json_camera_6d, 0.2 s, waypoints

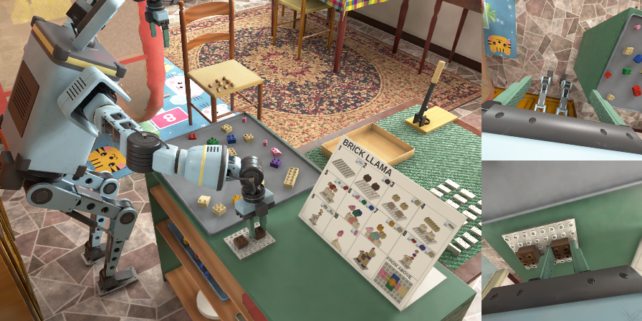R 52 212 1358, 11 87 48, 83 -34 43, 30. L -321 -484 1774, 0 79 62, 55 52 -66, 110. Base. Camera 1036, 0 -78 -62
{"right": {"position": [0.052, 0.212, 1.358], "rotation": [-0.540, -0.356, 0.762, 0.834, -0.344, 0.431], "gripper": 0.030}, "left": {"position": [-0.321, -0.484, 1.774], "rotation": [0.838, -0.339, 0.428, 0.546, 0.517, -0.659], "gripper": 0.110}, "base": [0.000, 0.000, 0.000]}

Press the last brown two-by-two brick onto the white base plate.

{"right": {"position": [0.052, 0.212, 1.358], "rotation": [-0.540, -0.356, 0.763, 0.835, -0.344, 0.430], "gripper": 0.043}, "left": {"position": [-0.320, -0.484, 1.773], "rotation": [0.838, -0.339, 0.428, 0.546, 0.518, -0.658], "gripper": 0.110}, "base": [0.000, 0.000, 0.000]}
